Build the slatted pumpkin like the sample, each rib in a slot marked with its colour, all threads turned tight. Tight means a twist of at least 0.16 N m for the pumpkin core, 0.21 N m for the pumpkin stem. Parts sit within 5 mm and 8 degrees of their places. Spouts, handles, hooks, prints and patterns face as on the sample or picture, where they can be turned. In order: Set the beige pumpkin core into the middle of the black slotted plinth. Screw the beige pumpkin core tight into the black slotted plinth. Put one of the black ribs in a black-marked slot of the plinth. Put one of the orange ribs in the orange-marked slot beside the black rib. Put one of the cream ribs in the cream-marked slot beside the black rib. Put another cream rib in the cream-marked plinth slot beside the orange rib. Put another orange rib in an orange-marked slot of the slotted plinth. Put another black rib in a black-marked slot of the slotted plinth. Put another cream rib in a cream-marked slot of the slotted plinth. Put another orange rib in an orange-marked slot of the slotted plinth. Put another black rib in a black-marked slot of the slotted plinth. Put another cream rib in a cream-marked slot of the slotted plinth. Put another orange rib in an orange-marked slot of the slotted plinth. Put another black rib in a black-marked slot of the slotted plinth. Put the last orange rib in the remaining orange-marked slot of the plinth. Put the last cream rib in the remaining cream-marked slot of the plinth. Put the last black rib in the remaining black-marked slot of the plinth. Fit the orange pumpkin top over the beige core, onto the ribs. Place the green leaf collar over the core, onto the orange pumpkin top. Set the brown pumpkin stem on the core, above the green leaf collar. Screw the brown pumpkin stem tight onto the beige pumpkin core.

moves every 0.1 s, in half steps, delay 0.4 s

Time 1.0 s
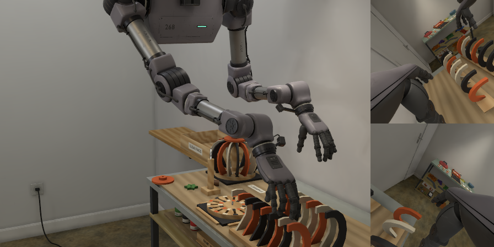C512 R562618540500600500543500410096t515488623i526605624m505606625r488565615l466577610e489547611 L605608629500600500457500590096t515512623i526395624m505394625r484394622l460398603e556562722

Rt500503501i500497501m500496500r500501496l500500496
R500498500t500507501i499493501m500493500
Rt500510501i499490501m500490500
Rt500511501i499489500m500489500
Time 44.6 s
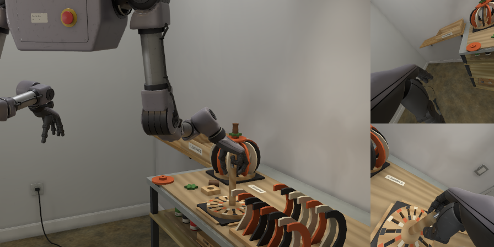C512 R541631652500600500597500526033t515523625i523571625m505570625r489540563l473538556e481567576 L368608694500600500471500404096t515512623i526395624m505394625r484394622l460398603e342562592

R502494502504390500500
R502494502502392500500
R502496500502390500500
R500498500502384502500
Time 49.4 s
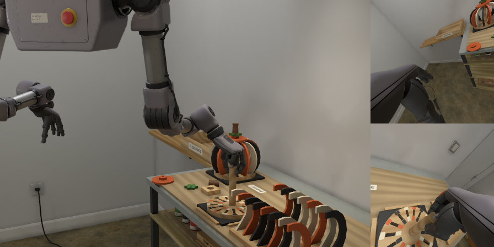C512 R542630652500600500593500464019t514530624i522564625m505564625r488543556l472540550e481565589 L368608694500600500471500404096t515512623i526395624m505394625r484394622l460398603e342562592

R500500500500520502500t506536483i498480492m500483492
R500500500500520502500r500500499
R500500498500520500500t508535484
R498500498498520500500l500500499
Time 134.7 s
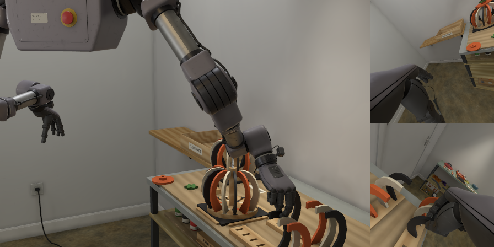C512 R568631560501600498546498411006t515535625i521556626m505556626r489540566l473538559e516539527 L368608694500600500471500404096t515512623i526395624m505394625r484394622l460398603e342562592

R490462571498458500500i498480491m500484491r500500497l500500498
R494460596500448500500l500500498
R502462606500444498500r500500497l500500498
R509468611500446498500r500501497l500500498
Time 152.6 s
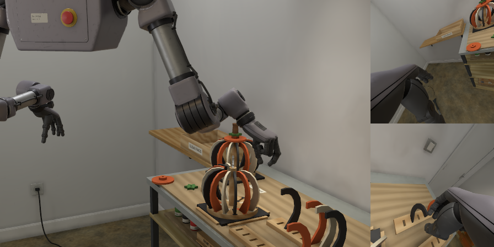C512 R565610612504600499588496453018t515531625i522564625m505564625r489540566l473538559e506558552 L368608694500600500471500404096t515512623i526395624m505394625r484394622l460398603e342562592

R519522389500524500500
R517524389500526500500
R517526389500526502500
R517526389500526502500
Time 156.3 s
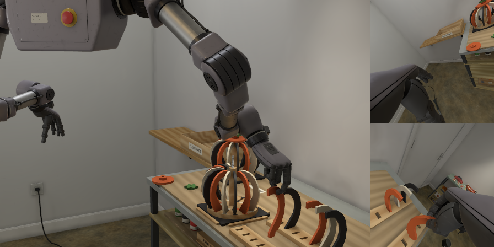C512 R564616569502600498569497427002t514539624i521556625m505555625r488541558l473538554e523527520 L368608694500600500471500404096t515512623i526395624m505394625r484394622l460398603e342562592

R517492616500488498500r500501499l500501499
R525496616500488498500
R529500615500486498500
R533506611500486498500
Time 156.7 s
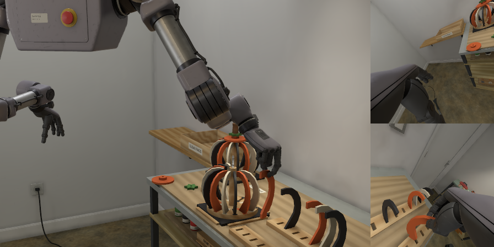C512 R563611593503600497576496435002t514539624i521556625m505555625r488542556l472539551e513546534 L368608694500600500471500404096t515512623i526395624m505394625r484394622l460398603e342562592

R535510609500486496500
R531516611500484496500
R523520612502480498500
R509524613502478498500
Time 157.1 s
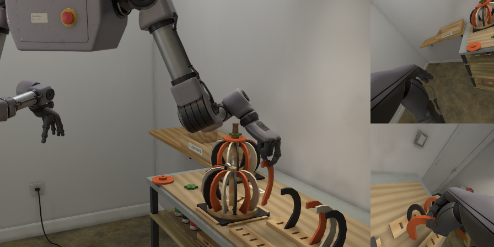C512 R568611617504600498581495442002t514539624i521556625m505555625r488543556l472540551e507559557 L368608694500600500471500404096t515512623i526395624m505394625r484394622l460398603e342562592

R489528609500476498500
R462530603500474496500
R439528589502472496500
R422524572502474498500
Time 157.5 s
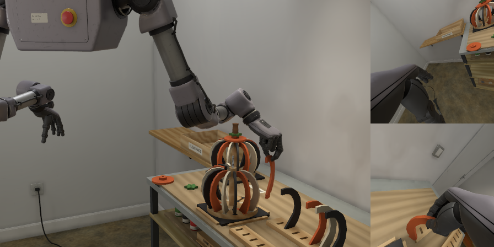C512 R573614640505600498588494453002t514539624i521556625m505555625r488543556l472540551e505561581 L368608694500600500471500404096t515512623i526395624m505394625r484394622l460398603e342562592

R417520560502478498500
R422516548502480498500
R435514533502484500500
R448516522500488500500
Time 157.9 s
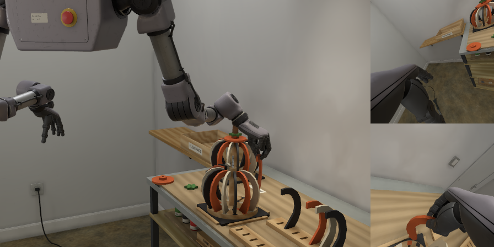C512 R565619660507600499595493469002t514539624i521556625m505555625r488543556l472540551e497560598 L368608694500600500471500404096t515512623i526395624m505394625r484394622l460398603e342562592

R461518517500490500500
R477518508
R494512502
hold
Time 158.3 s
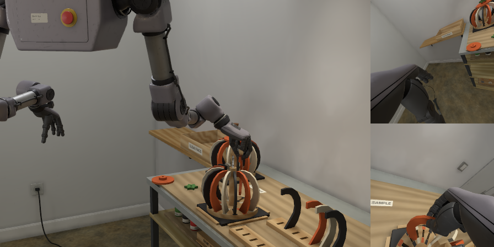C512 R550622670508600501598492482002t514539624i521556625m505555625r488543556l472540551e486562601 L368608694500600500471500404096t515512623i526395624m505394625r484394622l460398603e342562592

R500502500
hold
hold
hold
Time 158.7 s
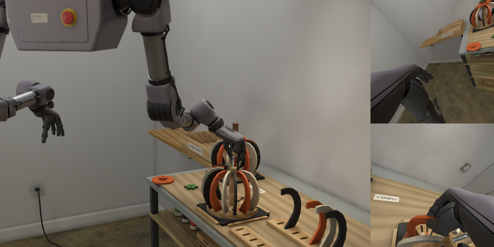C512 R546625671508600501599492486002t514539624i521556625m505555625r488543556l472540551e483562602 L368608694500600500471500404096t515512623i526395624m505394625r484394622l460398603e342562592

R498500500
R496502500
R496504500
R498506500
R500506500
R502508500
R502510500
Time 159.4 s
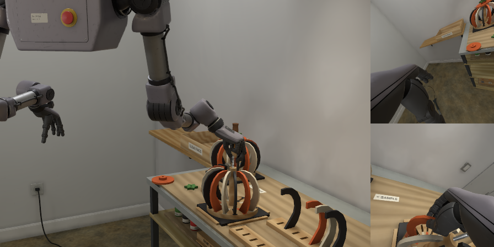C512 R545625671508600501599492485002t514539624i521556625m505555625r488543556l472540551e482562602 L368608694500600500471500404096t515512623i526395624m505394625r484394622l460398603e342562592

R500512500
R498500498
hold
hold
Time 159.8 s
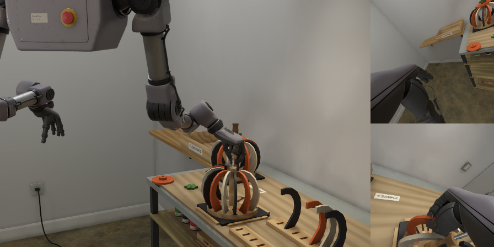C512 R545627671508600501599492485002t514539624i521556625m505555625r488543556l472540551e482562602 L368608694500600500471500404096t515512623i526395624m505394625r484394622l460398603e342562592

hold
hold
hold
R500496500
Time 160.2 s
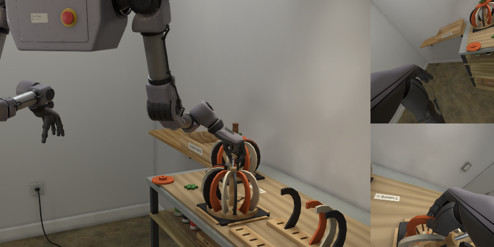C512 R545627671508600501599492485002t514539624i521556625m505555625r488543556l472540551e482562602 L368608694500600500471500404096t515512623i526395624m505394625r484394622l460398603e342562592

R498492500
R498492500
R500494500
hold
hold
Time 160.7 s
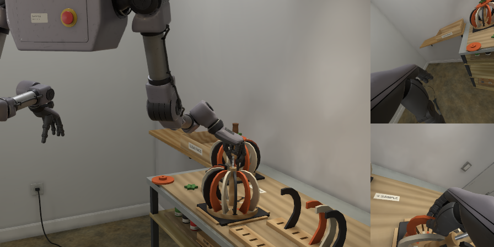C512 R545627671508600501599492485002t514539624i521556625m505555625r488543556l472540551e482562602 L368608694500600500471500404096t515512623i526395624m505394625r484394622l460398603e342562592

hold
hold
R502500500
R502504500
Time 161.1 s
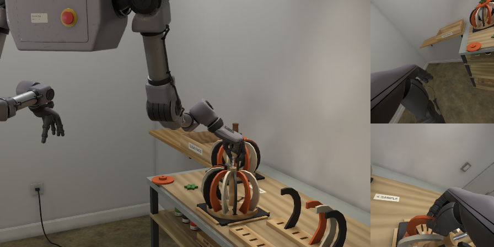C512 R545625671508600501599492485002t514539624i521556625m505555625r488543556l472540551e482562602 L368608694500600500471500404096t515512623i526395624m505394625r484394622l460398603e342562592

R502508500
R500510500
R500510500
R500510500
R500510500t506532483i498480490
R500508502
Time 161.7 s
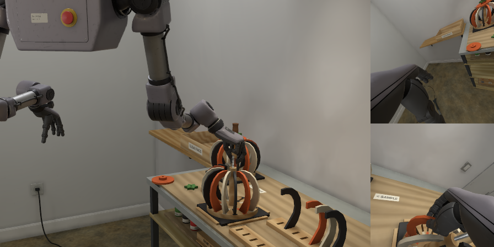C512 R546626671508600501599492486002t514539624i521556625m505555625r488543556l472540551e483562602 L368608694500600500471500404096t515512623i526395624m505394625r484394622l460398603e342562592

R500508502
R500508500t503517493i499490496m500492496
Rt499500500i500500501m500499500
R500502500i500501500m500501500
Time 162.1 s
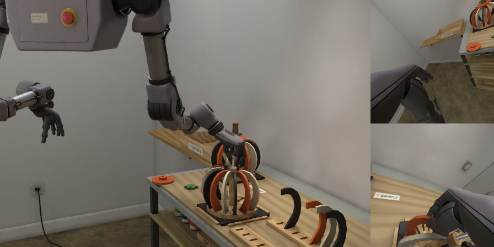C512 R546629671508600501599492485002t515539624i521556625m505555625r488543556l472540551e483562603 L368608694500600500471500404096t515512623i526395624m505394625r484394622l460398603e342562592

R502502500t499500500
Rt500500499i500501499m500501499
hold
Rt501497500i500504500m500504500
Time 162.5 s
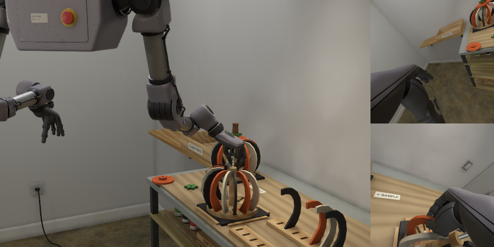C512 R546630671508600501599492485004t515537624i521557626m505556625r488543556l472540551e483561603 L368608694500600500471500404096t515512623i526395624m505394625r484394622l460398603e342562592

Rt500496500m500504500
Rm500503500r500500501
R500496500t500498500r500498505l500499504
R500484500r500499505l501497505
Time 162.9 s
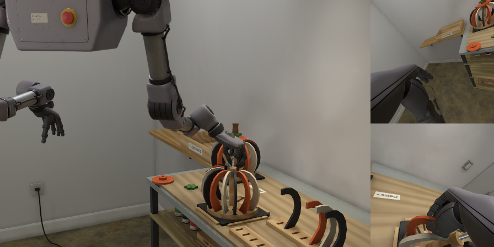C512 R546630671508600501599492485007t514536624i521558625m505558625r488543556l472540551e483561603 L368608694500600500471500404096t515512623i526395624m505394625r484394622l460398603e342562592

R500470498500496500500t501498501i500502500m500502501r500499505l501498506
R500458496500482500500r500499505l500499505
R499456492500468500500m500502500r500499505
R499458490500468500500m500501500l500500502
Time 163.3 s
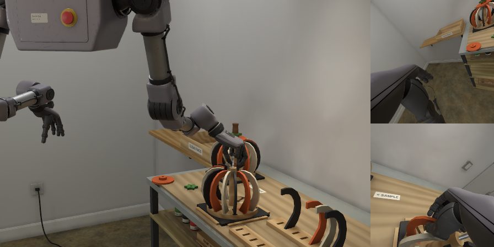C512 R546629671508600501599492486014t514532624i522562625m505561625r488541558l472539553e483561603 L368608694500600500471500404096t515512623i526395624m505394625r484394622l460398603e342562592

R499466488500476500500l500500501
R501480492500486500500r500500501
hold
R500500500
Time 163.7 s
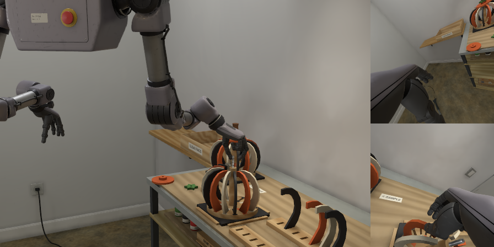C512 R546621670508600502600492500018t515531625i522563625m505563625r489540565l473538558e482563597 L368608694500600500471500404096t515512623i526395624m505394625r484394622l460398603e342562592

hold
B500499499
B503495490
B509487475
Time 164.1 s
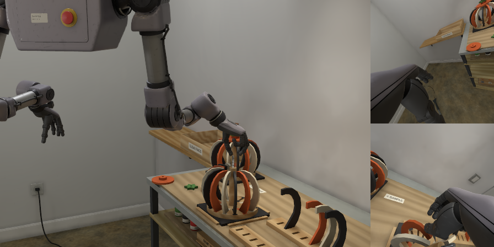C512 R546618669507600503599492509018t515530625i522564625m505564625r489540566l473538559e482565592 L368608694500600500471500404096t515512623i526395624m505394625r484394622l460398603e342562592

B515476457
B519467442
B521463433
B522463432
B520465436
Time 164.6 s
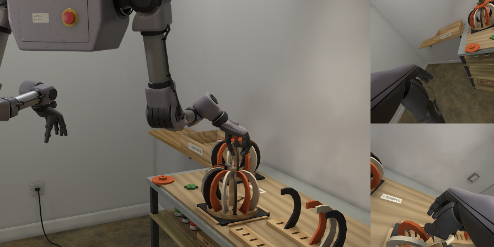C512 R550618666507600503600492506018t515530625i522564625m505564625r489540566l473538559e484565591 L373608696500600500468500405096t515512623i526395624m505394625r484394622l460398603e345562595

B517470446
B512479462
B507490481
hold
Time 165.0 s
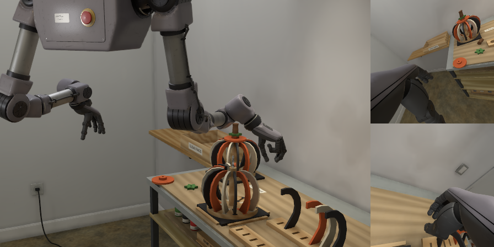C512 R579618644508600501599492488018t515530625i522564625m505564625r489540566l473538559e501565582 L410608705500600500452500412096t515512623i526395624m505394625r484394622l460398603e364562611

hold
hold
hold
hold
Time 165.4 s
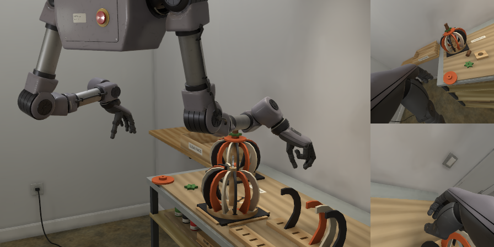C512 R597617627508600501597492477018t515530625i522564626m505564625r489540566l473538559e511565574 L436608708500600500442500419096t515512623i526395624m505394625r484394622l460398603e379562619

hold
R493502489500486500500
R486506477500468500500
R479512460500446502500
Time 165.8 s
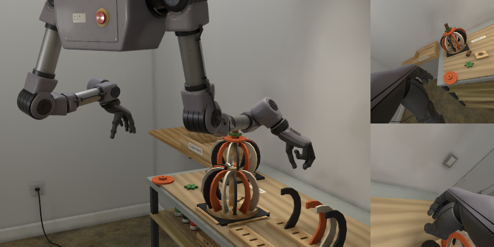C512 R596618628508600500597492477018t515530625i522564626m505564625r489540566l473538559e511565575 L435608708500600500442500419096t515512623i526395624m505394625r484394622l460398603e379562619

R477512456500430502500
R479512456500420502500
R483512463500418502500
R487510467500418502500
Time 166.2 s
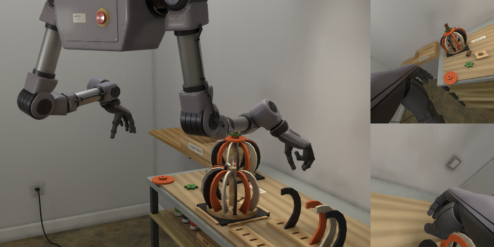C512 R594618625508600501599492491018t515530625i522564626m505564625r489540566l473538559e509566570 L436608708500600500442500419096t515512623i526395624m505394625r484394622l460398603e379562619

R488508473500418502500
R490506477500416500500
R493506481500418500500
R493508483498418502500
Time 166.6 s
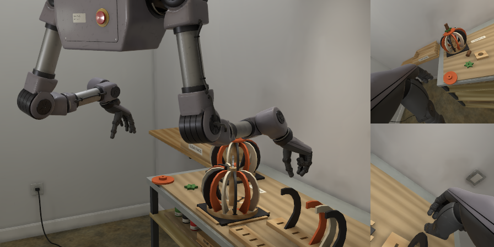C512 R590621616505600504589494544018t515530625i522564626m505564625r489540566l473538559e508565548 L436608708500600500442500419096t515512623i526395624m505394625r484394622l460398603e379562620

R493508485498416502500
R493510485500418502500
R493512485500418502500
R495512488498418500500
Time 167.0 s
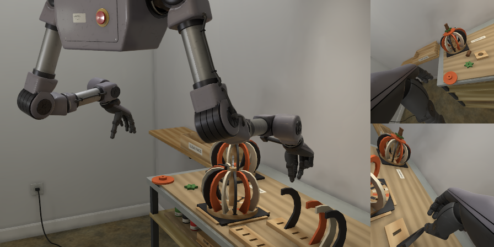C512 R588623612502600504550495586018t515530625i522564626m505564625r489540566l473538559e518560533 L436608708500600500442500419096t515512623i526395624m505394625r484394622l460398603e379562619

R497514492498420500500
R498516496498436502500
R500520498498456502500
R500528500498476502500
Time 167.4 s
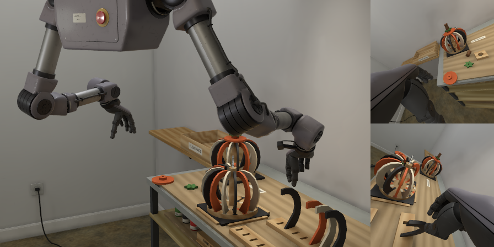C512 R586625609500600503495497600018t515530625i522564626m505564625r489540566l473538559e533554530 L436608708500600500442500419096t515512623i526395624m505394625r484394622l460398603e379562619

R500532500
R500524500
hold
hold
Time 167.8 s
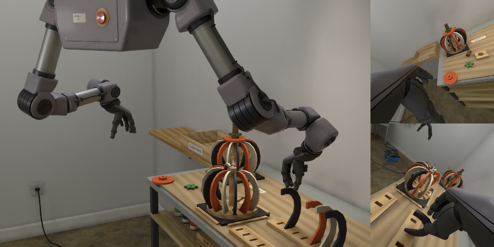C512 R586629608500600502455498589018t515530625i522564626m505564625r489540566l473538559e540553539 L436608708500600500442500419096t515512623i526395624m505394625r484394622l460398603e379562619

hold
R498500502t500505500i500496500m500496500
Rt500506500i499494500m500495500
R498500502t500506500m500495500
Rt500506500i499494500m500494500
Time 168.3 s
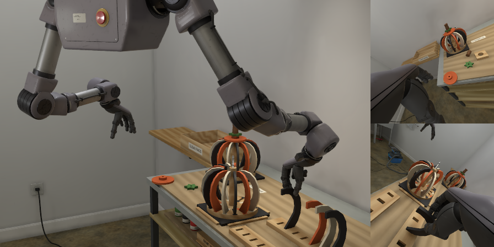C512 R586633608499600502454498589018t515530625i522564626m505564625r489540566l473538559e540554544 L436608708500600500442500419096t515512623i526395624m505394625r484394622l460398603e379562619

Rt500506500i499494500m500495500
R500496500t500501500m500494500
R500480500t501510497i500495498m500496498
R498466502t503524490i499490495m500491494r500500497l500500498
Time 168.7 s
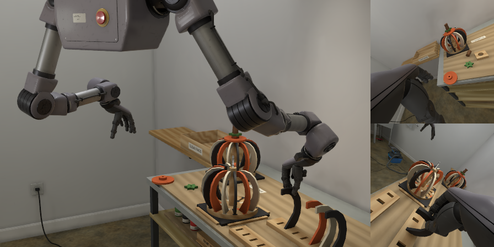C512 R585633608499600502454498589008t515536625i521558626m505559626r489540566l473538559e540554544 L436608708500600500442500419096t515512623i526395624m505394625r484394622l460398603e379562619

R497462510500512500500t505537481i499484492m500486491
R492468523502526500500t505537479i499482491m500484490r500500497l500500497
R484466547502534500500t505536481i498480491m500483491r500500497
R478462569504536500500r500500497l500500498
